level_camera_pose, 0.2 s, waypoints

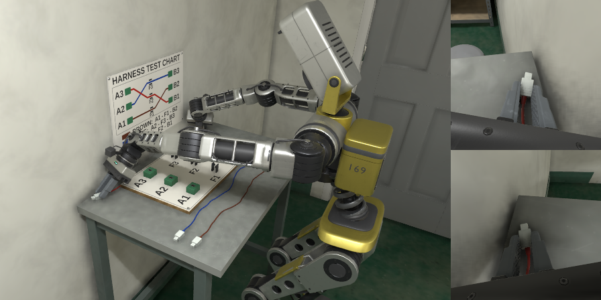R -64 729 1550, 9 71 70, 99 0 -12, 17. L -364 729 995, -54 71 -45, -64 0 77, 17. Base. Camera 746, 3 48 88, 100 -6 0
R484682637509571570599500488017 L409682499446571455436500577017 B500500500

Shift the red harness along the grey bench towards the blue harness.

R484682638509571570599499488009 L409682499446571455436500577008
